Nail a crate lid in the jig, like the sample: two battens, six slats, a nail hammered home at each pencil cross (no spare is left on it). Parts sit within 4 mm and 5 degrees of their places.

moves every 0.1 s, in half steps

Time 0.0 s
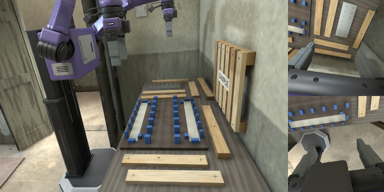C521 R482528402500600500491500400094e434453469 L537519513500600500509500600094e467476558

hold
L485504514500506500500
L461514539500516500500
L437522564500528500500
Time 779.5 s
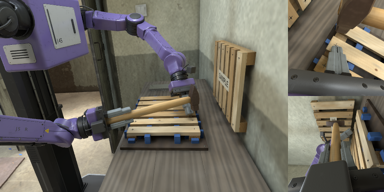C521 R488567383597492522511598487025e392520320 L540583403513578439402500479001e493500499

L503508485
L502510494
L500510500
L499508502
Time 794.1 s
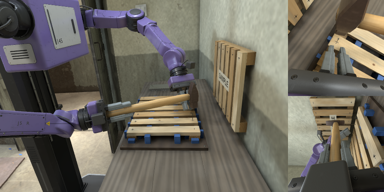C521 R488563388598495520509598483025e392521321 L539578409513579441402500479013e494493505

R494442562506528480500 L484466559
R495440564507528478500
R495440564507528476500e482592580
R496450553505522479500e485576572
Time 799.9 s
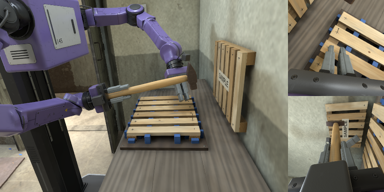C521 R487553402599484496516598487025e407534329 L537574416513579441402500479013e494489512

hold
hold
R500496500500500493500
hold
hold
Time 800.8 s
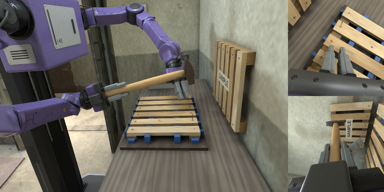C521 R484550401598478496521597487025e406534329 L537575424515580441403500476013e494487517

R482494502499500494500e486502500 L500504653500482500500
R526634501500500539500 L498506656502482501500
R553738500502500572500 L499508654502482501500
R526614498500502532500 L501510655502482501500e451490604
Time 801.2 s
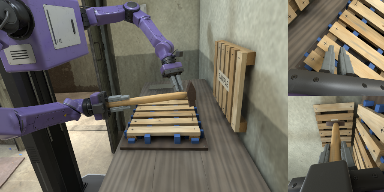C521 R487569402600500496499599487025e406536330 L537576448521580444406500466013e489483534

R477402499498500464500 L501510655502482501500e442492603
R451320501498500443500 L499508657502482501500
R466370501499500456500 L495506656502482501500
R514576500502502518500 L497508658502482501500
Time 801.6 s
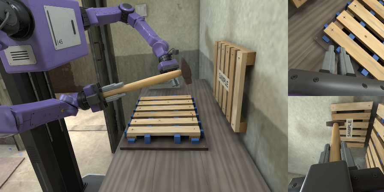C521 R482551402598479496521597486025e405535328 L537577473526580446410500457013e479483551

R550720498503500567500 L501510655502482501500
R530608499501500530500e504512515 L503512655502482501500
R481400499498500464500e491482489 L502510656502482501500
R451320501498500443500 L499508657502480501500
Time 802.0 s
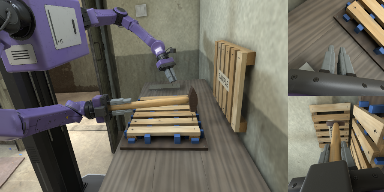C521 R486562402600491496508599487025e406537331 L538579498531581450415500448013e466486564

R466370501499502456500 L495510654502482501500
R513584499501502520500 L495534639502484501500
R550730498503500570500 L500556616502486501500
R528614498502498533500 L505556578
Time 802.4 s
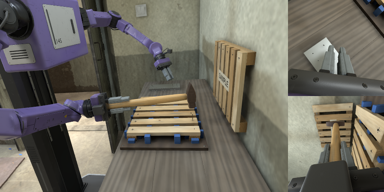C521 R487571402600500496499599487026e406537331 L537584519535581453419500441013e456489570

R479396498500500464500
R451312501498500443500e481472470
R467360499499500456500
R511578498501500520500
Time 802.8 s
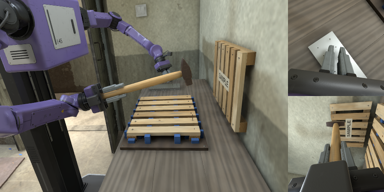C521 R482552402598479496521597487025e405534329 L537587522535581454420500440013e456491570

R548728497503500570500
R530626499501500537500
R486420500499500470500
R457340502498500453500
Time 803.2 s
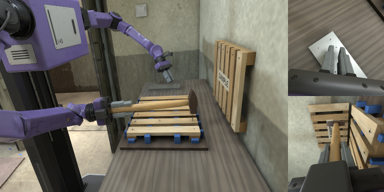C521 R486565402600491497508599487025e406537332 L538587522535581454420500440013e456491570

R467358499
R481434499
hold
R500490500500500493500
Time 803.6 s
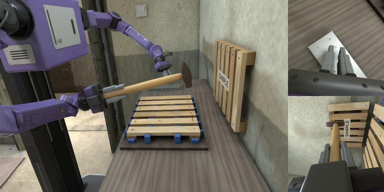C521 R483553402598481496518597487025e405534329 L538587522535581454420500440013e456491570

hold
hold
hold
hold
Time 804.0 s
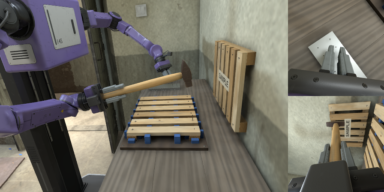C521 R483553402598481496519597487025e405534329 L538587522535581454420500440013e456491570

R492484502501502488500
R483474500500502486500
R483472500500502486500
R496506499499500497500
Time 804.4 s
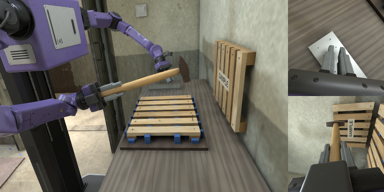C521 R481550402597477495522597487025e405534329 L538587522535581454420500440013e456491570

R542640499501500542500e506522519
R573744496503500574500e521538536
R534616499502500533500e503520517
R470400499499500463500e487486487
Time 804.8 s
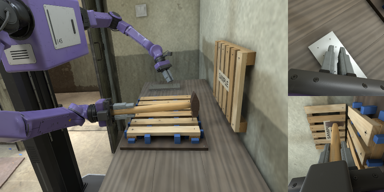C521 R488572402600497495502599487025e407538333 L538587522535581454420500440013e456491570

R436320502499500444500
R458366501499500456500
R520578499501500520500
R567722497503500570500
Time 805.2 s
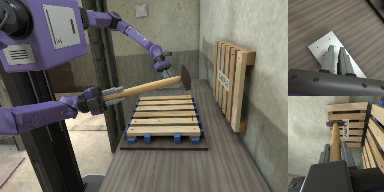C521 R483560402599487496512598487025e404535330 L537586522535581454420500440013e456491570

R536610498502500533500
R471398500499500463500e487486487
R436318502498500443500
R457364500499500456500
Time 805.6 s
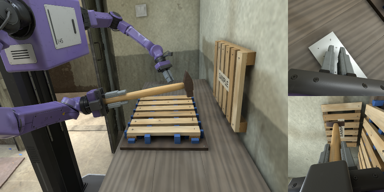C521 R482555402598482496518598487025e405535330 L538587522535581454420500440013e456491570

R520576499501502520500
R567722497503500570500
R537610499502500533500
R471398500499500463500
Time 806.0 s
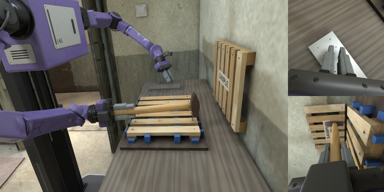C521 R488573402600498496502599487025e407538333 L538587522535581454420500440013e456491570

R434318501498500443500
R455364498499500456500
R519576496502500518500e503516514
R567722497503500570500e521536533
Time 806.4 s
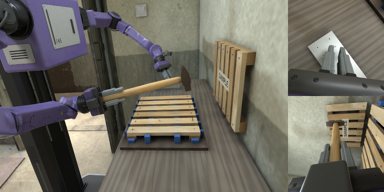C521 R483561402599488496512598487025e405535329 L537586522535581454420500440013e456491570

R537610499502500533500e505520518
R473398501499500463500e487488487
R436318502498500443500
R457364500499502456500
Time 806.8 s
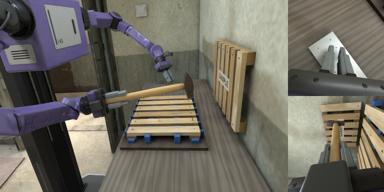C521 R482556402598482496517598487025e404536330 L538587522535581454420500440013e456491570

R518576498501502520500
R567722497503500570500
R537608499502500533500
R471398500498500460500
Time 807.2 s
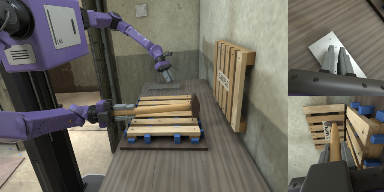C521 R488573402600498495502599488025e407539333 L538587522535581454420500440013e456491570

R436318502498500443500
R456364501499500456500
R518576498501500520500e503514514
R567722497503500570500e521534533
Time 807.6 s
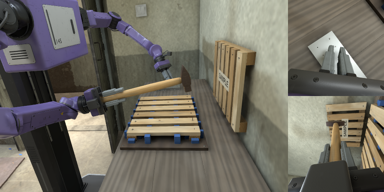C521 R483561402599488496511599487025e405535330 L537586522535581454420500440013e456491570

R538616497501500534500e506518516
R476410500499500466500e489488488
R438330502499500448500
R451350501
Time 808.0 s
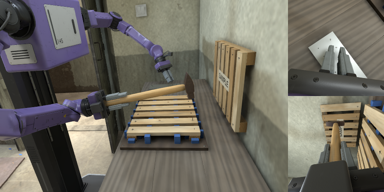C521 R483558402598483496517598487025e405536331 L538587522535581454420500440013e456491570

hold
hold
hold
hold
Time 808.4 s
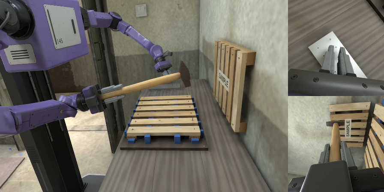C521 R481553402598480495519597487025e404535329 L538587522535581454420500440013e456491570

R497494501498500492500
hold
hold
hold
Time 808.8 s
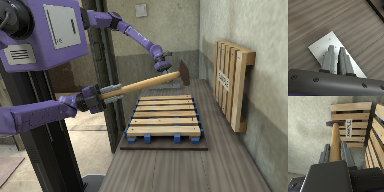C521 R481553402598479496521597487025e404535329 L538587522535581454420500440013e456491570

R498484499
R503498499501500503500
R543624498501500544500
R574730497503500574500
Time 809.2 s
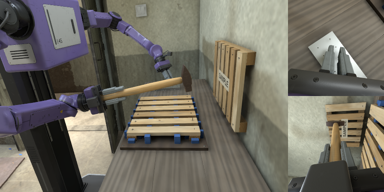C521 R484560402599490496509599487025e404535329 L537587522535581454420500440013e456491570

R536610498502500533500
R468398500499500463500e487486484
R434320501498498443500
R454366500499500456500
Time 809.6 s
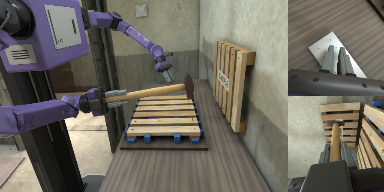C521 R482555402599484496515598487025e404535329 L538587522535581454420500440013e456491570

R520576499502500518500
R569722498503500570500
R537610499502500533500
R471398500499500463500e486484485
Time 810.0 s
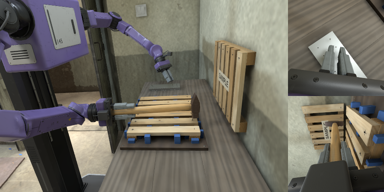C521 R488572402600500496499599488025e407538332 L538587522535581454420500440013e456491570

R432318500498500443500
R454364500499500456500
R520576499499502519500
R572722498503500570500
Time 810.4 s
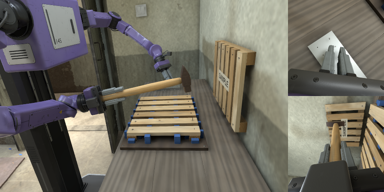C521 R483560402599490496509599487025e404535329 L537586522535581454420500440013e456491570

R540610498502500533500
R470398499500500461500e486486485
R431318502498500443500
R452364499499502456500
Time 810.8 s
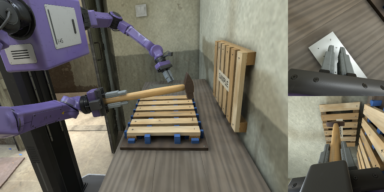C521 R482555402599484496515598487025e404535329 L538587522535581454420500440013e456491570

R520576499501502520500
R572722498503500570500
R540610498502500533500
R470398499500500461500e487484484
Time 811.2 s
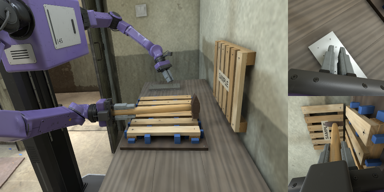C521 R489573402600500496499599488025e407538332 L538587522535581454420500440013e456491570

R431318502498500443500e471470468
R454364500499500456500
R520576499499500519500
R572720498503500570500
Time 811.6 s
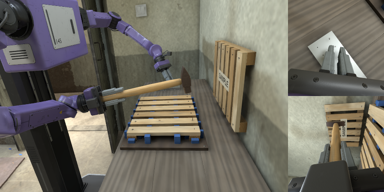C521 R483561402599491496509599487025e404535329 L537586522535581454420500440013e456491570

R540608498500500532500
R471398500500500461500
R431318502498500443500
R452364499500500454500e479480481
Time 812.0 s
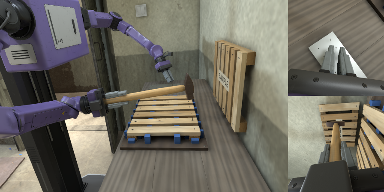C521 R482556402599485496514598487025e405535329 L538587522535581454420500440013e456491570

R521574497502500518500
R572720498503500570500
R539610500502500533500
R468398500497502462500
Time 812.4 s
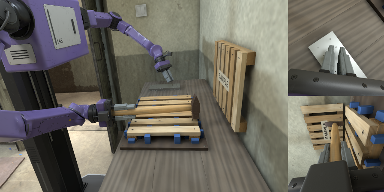C521 R489573402600500496499599488025e407538332 L538587522535581454420500440013e456491570

R431318502498500443500
R452364499499500456500
R521574497502500518500e504514512
R572720498504500568500e524536533
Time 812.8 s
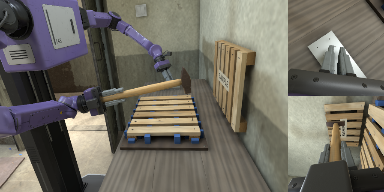C521 R483561402599491496509599487025e404535329 L537586522535581454420500440013e456491570

R540608498502502533500e506520516
R468398500499502463500e485488487
R431318502498500443500
R454366500499500458500
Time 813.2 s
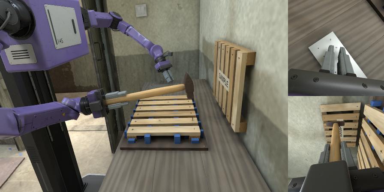C521 R482556402599484496515598487025e404536330 L538587522535581454420500440013e456491570

R520576499501500523500
R572718498503500570500
R540606498500500532500
R470396499499500463500e486486485
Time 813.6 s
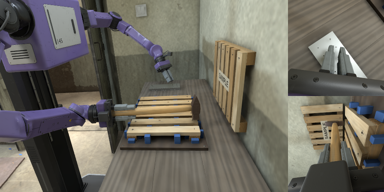C521 R489573402600500496499599487025e407538333 L538587522535581454420500440013e456491570

R431316502498500443500
R442340499
R471424500500502468500
hold
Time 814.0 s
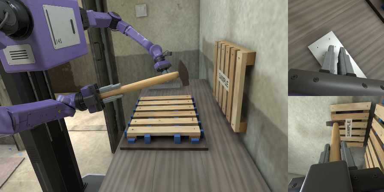C521 R480552402598479496520597487025e403534329 L537586522535581454420500440013e456491570

R502488501500500493500
R500494500
hold
hold
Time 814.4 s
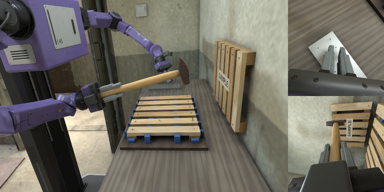C521 R480551402598479496520597487025e403534329 L538587522535581454420500440013e456491570

R500492500499500497500
R511514502500500507500
R553638500501500549500
R580738499503500577500
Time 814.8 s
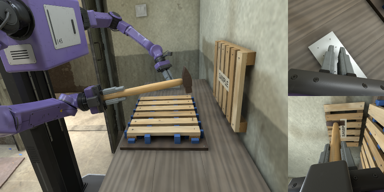C521 R484560402600492496507599487025e404535329 L538587522535581454420500440013e456491570

R537612499501500534500
R467400499499500463500e486484485
R430322500499498444500e468466469
R454368500499500456500
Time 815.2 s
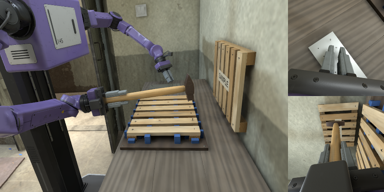C521 R483556402599487496512598487025e404535329 L538587522535581454420500440013e456491570

R522576500501500520500
R573720499503500570500
R540608498502500533500
R468398500500500461500
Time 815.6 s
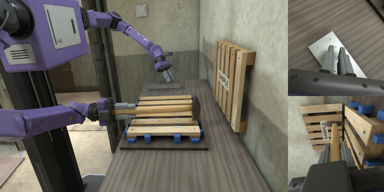C521 R489573402600503496497599488025e407538332 L538587522535581454420500440013e456491570

R428320502498500443500e470470470
R451366501499500456500
R521576497501500520500
R574720497503500570500
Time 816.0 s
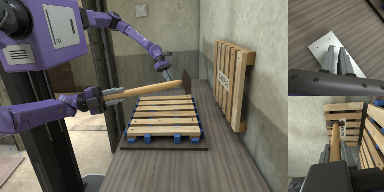C521 R484561402600493496507599487025e404534329 L537586522535581454420500440013e456491570

R540608498502500533500
R468398500500500461500e485488487
R427318501498500443500
R450364499499502456500
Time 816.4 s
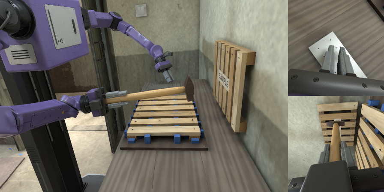C521 R482556402599487497512598487025e404535329 L538587522535581454420500440013e456491570

R521574497502502518500
R574720497503500570500
R542608499502500533500
R468398500499500463500e486484485
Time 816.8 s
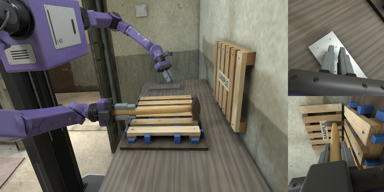C521 R489573402600503496497599488025e407538332 L538587522535581454420500440013e456491570

R428318502498500443500e465470469
R450366499500500461500e479478478
R521576497502500526500e508512510
R574718497504500573500e534534533
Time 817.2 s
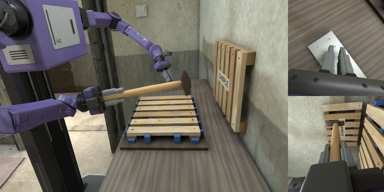C521 R483561402600494496506599487025e403535329 L537586522535581454420500440013e456491570

R542608499502500533500e513518516
R468398500499500463500e487486487
R426320503498500443500
R450366499500500461500
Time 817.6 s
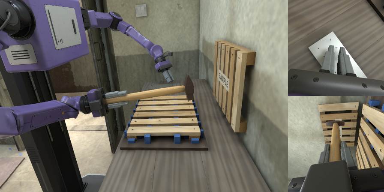C521 R482556402599487496512598487025e404535329 L538587522535581454420500440013e456491570

R521576497502500526500
R576718499502500572500
R542608499500500532500
R468398500499500463500e485486490
